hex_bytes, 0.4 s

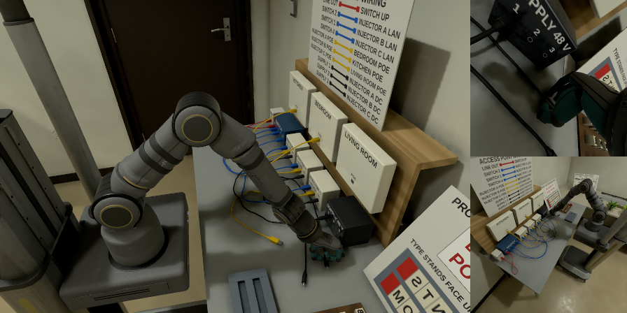R 196 703 480, -2 99 -12, 99 0 -11, 8, tips 15 25 90, 15 54 92, 5 37 62. Base. Camera 1455, -4 58 82, 100 7 0

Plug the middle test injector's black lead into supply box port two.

7FE808811800800800EEC80A8288008107D97F4800800800800800800
